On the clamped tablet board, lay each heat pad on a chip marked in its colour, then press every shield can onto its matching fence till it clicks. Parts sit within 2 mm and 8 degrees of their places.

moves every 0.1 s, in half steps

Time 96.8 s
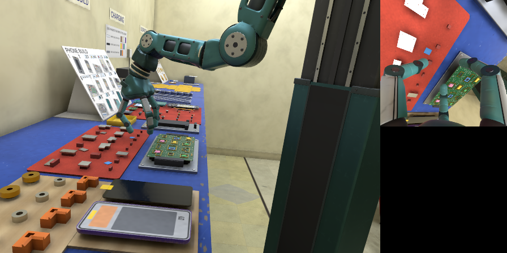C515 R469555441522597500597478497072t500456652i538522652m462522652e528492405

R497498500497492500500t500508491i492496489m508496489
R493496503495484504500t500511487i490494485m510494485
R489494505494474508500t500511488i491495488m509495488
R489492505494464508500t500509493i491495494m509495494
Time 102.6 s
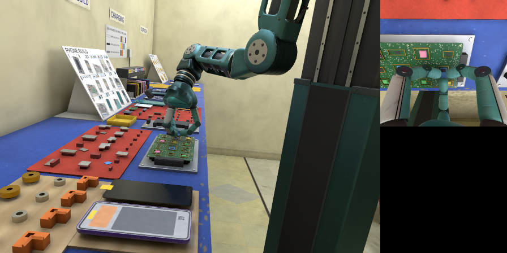C515 R494559437500600500553500585012t500486636i513508636m488507636e543495400

R493516500
R497510500
R500506500
hold
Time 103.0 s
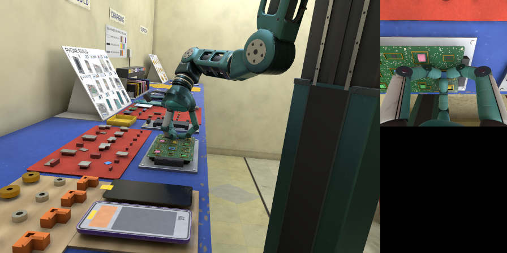C515 R493561437500600500553500585012t500486636i513508636m488507636e542495400

Rt500501500i499500500m501500500
Rt500499500i501500500m499500500
Rt500498500i501501500m499501500
Rt500497500i502501500m498501500
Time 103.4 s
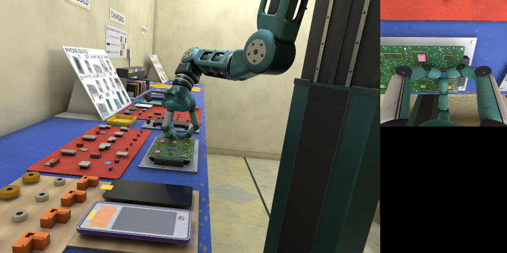C515 R493561437500600500553500585013t500485636i514508636m488507636e542495400

Rm497502500
hold
Rt500499500
Rt500499500
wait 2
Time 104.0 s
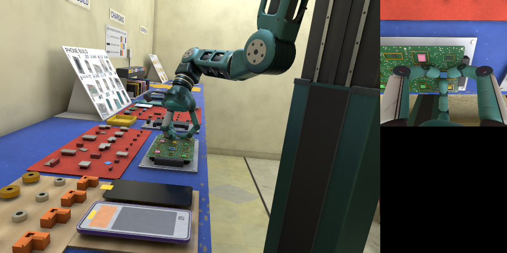C515 R493561437500600500553500585018t500482636i515508636m485509636e542495400

R500494500
R497486498500502500500t500498500i503502500m498501500
R486478485500506500500t500492500i508505500m492504500
R470476467500514500500t500490500i509505500m491505500
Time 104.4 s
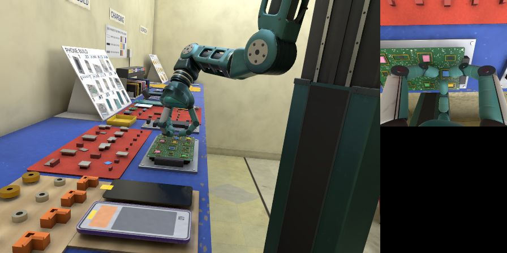C515 R491558435500600500556499583027t500478636i519511636m481511636e543495399

R448482442500524500500
R430492422500532500500
R422496413499538502500
R420498412499538502500
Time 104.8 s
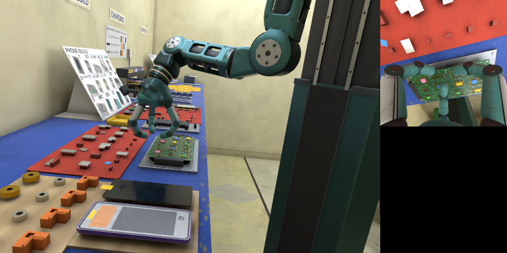C515 R476556418501600500574499567039t500472636i524514637m476514636e544496395

R420500412499538502500
R422504413500538503500
R425514418500536503500
R432522426498532503500
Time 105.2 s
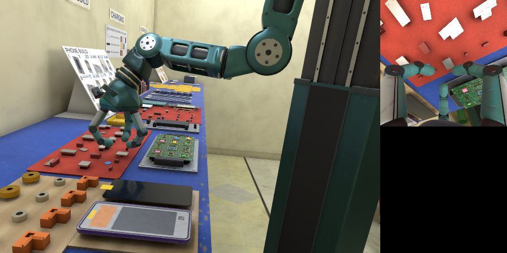C515 R459558400501600500590499544039t500472636i524514637m476514636e540495394

R452524450498522503500
R473520472500512503500
R489512488
hold
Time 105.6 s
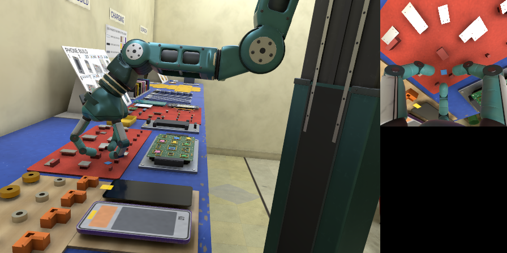C515 R454561394500600500593500537039t500472636i524514637m476514636e535495393

hold
R498500503
R495500504
hold
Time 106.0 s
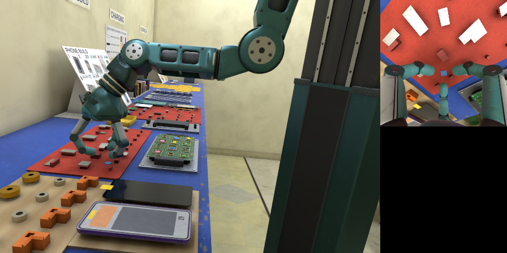C515 R453561395500600500593500537039t500472636i524514637m476514636e535495394

hold
hold
R502514501500502500500
R500528503
R499526502
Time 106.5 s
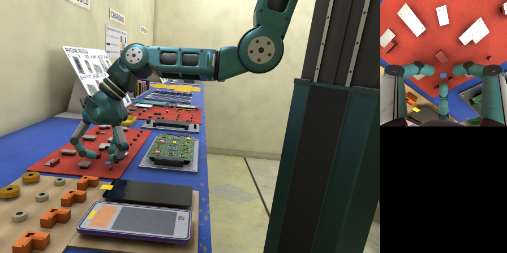C515 R453564395500600500593500536039t500472636i524514637m476514636e534495394

R500516500
R500508500
hold
R500502500t500504500i498499500m502499500
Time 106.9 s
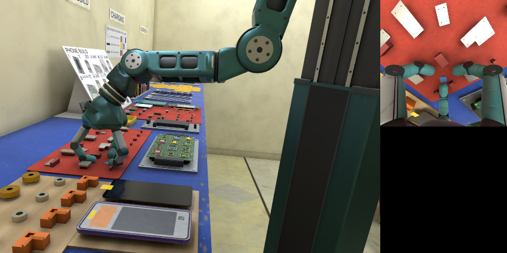C515 R453566395500600500593500536039t500472636i524514636m476514636e534494394

Rt500506500i496498500m504498500
hold
Ri496498500m504498500
Rt500502500i496498500m504498500
